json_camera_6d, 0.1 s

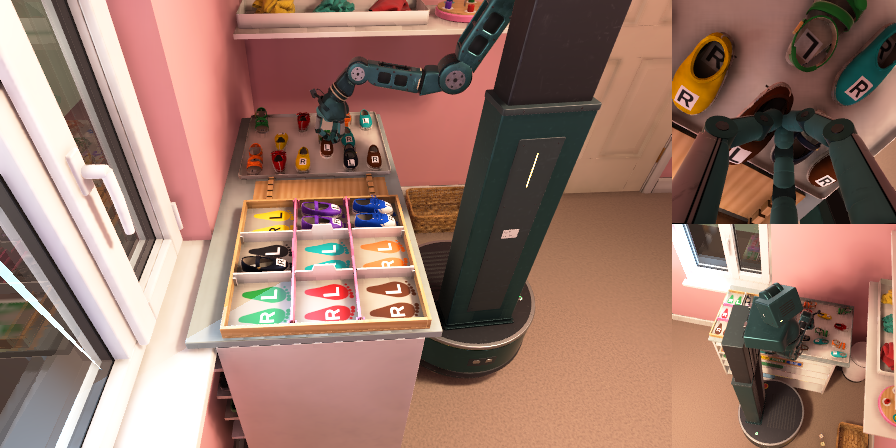R -13 -275 1371, -4 64 76, 98 -13 16, 0, tips 0 -10 151, 5 3 151, -6 3 152. Base. Camera 758, -1 -76 -65
{"arm": {"position": [-0.013, -0.275, 1.371], "rotation": [-0.203, -0.753, 0.626, 0.979, -0.133, 0.157], "gripper": 0.000, "thumb": [0.000, -0.010, 0.151], "index": [0.005, 0.003, 0.151], "middle": [-0.006, 0.003, 0.152]}, "base": [0.000, 0.000, 0.000]}

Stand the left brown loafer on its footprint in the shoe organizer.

{"arm": {"position": [-0.014, -0.283, 1.364], "rotation": [-0.203, -0.753, 0.626, 0.979, -0.135, 0.156], "gripper": 0.036, "thumb": [0.000, 0.018, 0.132], "index": [-0.026, -0.015, 0.120], "middle": [0.027, -0.016, 0.119]}, "base": [0.000, 0.000, 0.000]}
